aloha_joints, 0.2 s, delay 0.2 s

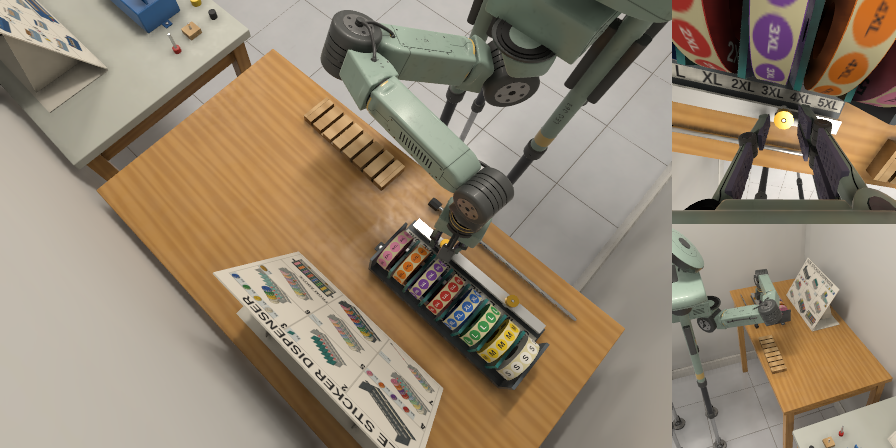R joints 44 110 -78 127 -68 87 72, 561 144 59, 0 0 -100, 22 -98 0, 36. Torso joints 584. Base. Camera 896 174 904, -22 -26 -94, -70 72 -3
[0.773, 1.913, -1.369, 2.216, -1.180, 1.521, 1.251, 0.30, 0.584, 0.000, 0.000, 0.000]

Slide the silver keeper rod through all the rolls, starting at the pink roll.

[0.762, 1.910, -1.239, 2.151, -1.106, 1.645, 1.247, 0.30, 0.585, 0.000, 0.000, 0.000]
